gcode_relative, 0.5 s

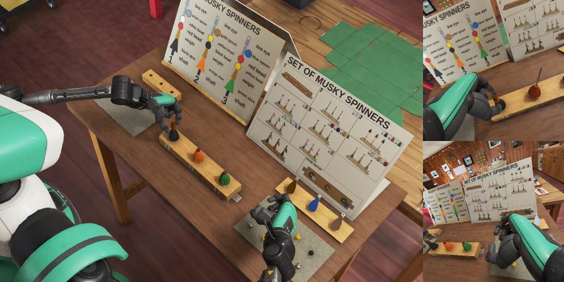R 490 -264 155, 12 81 -58, 99 -15 1, 11, tips 18 28 106, 18 65 107, 6 43 74, -10 40 66, -22 39 60. L 520 122 98, 2 -30 -95, -100 -8 0, 14, tips 15 -26 125, 15 -67 125, 7 -43 72, -10 -40 63, -22 -40 57. Base. Camera -10 -590 1181, 42 43 -80, 72 -69 1

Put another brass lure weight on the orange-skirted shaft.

T1 G91 G1 X0.0 Y0.0 Z0.0 A0.0 B0.0 C0.0 S10.9
T2 G91 G1 X-0.6 Y0.6 Z11.7 A0.0 B0.0 C0.0 S14.3
T2 M100 (ring) 0.0 0.1 1.5
T2 M100 (little) 0.3 1.1 1.8
